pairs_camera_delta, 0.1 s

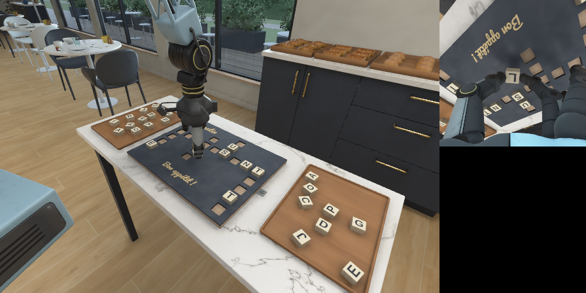R -71 1 694, 0 81 58, -18 -57 80, 26, tips 0 -26 176, 30 115 164, 0 24 178, -30 118 163. Camera 485, 1 -81 -58

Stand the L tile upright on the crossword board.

position x=-24 y=-5 z=+18 rotation rx=+0.3 ry=-17.1 rz=-12.2 grip=-15 thumb thumb_x=+0 thumb_y=+2 thumb_z=-1 index index_x=+0 index_y=+0 index_z=+0 middle middle_x=+0 middle_y=-4 middle_z=-1 ring ring_x=+0 ring_y=+1 ring_z=-1
